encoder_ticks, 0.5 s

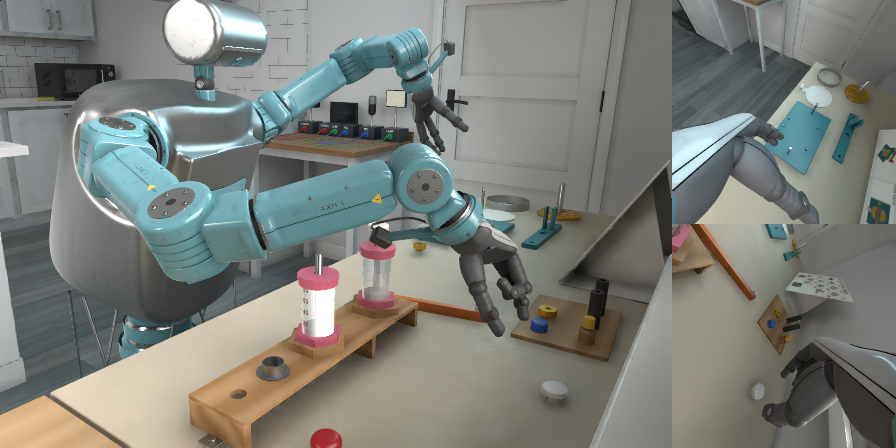R joints 91 39 -55 68 76 -63 -51, 748 -276 106, 41 -21 -89, 46 89 0, 29, tips 15 17 124, 15 77 125, 6 44 74. L joints 150 41 -113 102 94 -102 -163, 589 288 261, 70 -1 -71, 51 -70 51, 96, tips 15 12 123, 21 -106 124, 4 -106 125. Torso joints 134. Base. Camera 740 -943 400, -31 91 -27, 95 32 2
3087,2488,1420,2823,2907,1334,1473,29,15,17,124,15,77,125,6,44,74,3754,2516,766,3204,3123,892,188,96,15,12,123,21,-106,124,4,-106,125,134,0,0,2048

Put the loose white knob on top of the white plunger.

3127,2313,1424,2486,2900,1416,1310,29,15,16,124,15,77,125,6,44,75,3754,2516,766,3204,3123,892,188,96,15,12,123,21,-106,124,4,-106,125,134,0,0,2048
